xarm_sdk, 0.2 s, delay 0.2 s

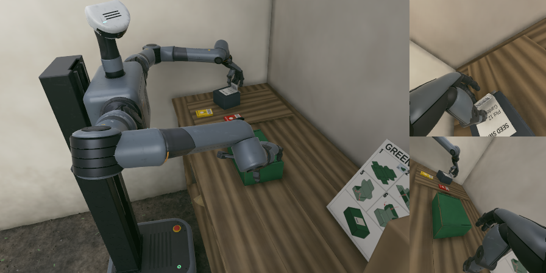R 493 -284 1014, 17 21 -96, 60 75 27, 78, tips 17 -1 123, 28 94 125, 6 94 125, -17 94 121. L 565 499 942, -18 -7 -98, -91 -37 19, 35, tips 17 -24 124, 28 -91 125, 6 -60 125, -14 -59 121. Base. Camera 258 -936 1613, 7 82 -57, 99 -13 -6
right.set_servo_cartesian([492.7, -284.3, 1013.7, 164.5, 0.2, 141.1])
right.set_gripper_position(691)
right.move_thumb(16.5, -0.6, 123.4)
right.move_index(27.9, 94.2, 125.0)
right.move_middle(5.6, 93.7, 124.6)
right.move_ring(-16.8, 94.0, 120.8)
left.set_servo_cartesian([564.5, 498.7, 942.1, 169.0, 0.4, -67.7])
left.set_gripper_position(310)
left.move_thumb(16.9, -24.0, 124.0)
left.move_index(27.6, -91.2, 124.8)
left.move_middle(5.6, -59.9, 124.8)
left.move_ring(-13.7, -59.4, 120.9)
base.move(0.0, 0.0, 0.0)

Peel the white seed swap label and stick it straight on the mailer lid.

right.set_servo_cartesian([492.8, -284.1, 1013.7, 164.5, 0.2, 141.1])
right.move_index(28.1, 94.1, 125.0)
right.move_middle(5.6, 93.9, 124.6)
right.move_ring(-16.5, 94.2, 120.7)
left.set_servo_cartesian([568.2, 500.5, 942.6, 166.6, 0.3, -67.7])
left.set_gripper_position(207)
left.move_thumb(16.9, -32.0, 124.0)
left.move_index(27.9, -91.6, 124.6)
left.move_middle(5.6, -52.3, 124.9)
left.move_ring(-13.4, -51.3, 121.0)
